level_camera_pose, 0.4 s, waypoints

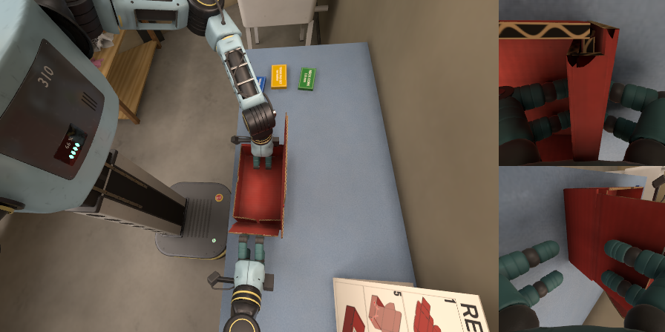R -59 611 52, 7 58 81, 5 -82 57, 40, tips 19 -28 112, 19 28 113, -19 28 113, -19 -28 112. L -31 690 327, 1 100 0, 10 0 100, 4, tips 19 11 107, 19 -9 106, -19 -9 106, -19 11 107. Base. Camera 682, -11 91 39, 99 12 0
R485653263507558581505418557040t500500500i500500500m500500500r500500500 L492673332501600500510500600004t500500500i500500500m500500500r500500500 B500500500

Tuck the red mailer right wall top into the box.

R487653278506563577505423563040i500500499r500500499 L492674332500600500510500600000t500496498i500505497m500506496r500492495
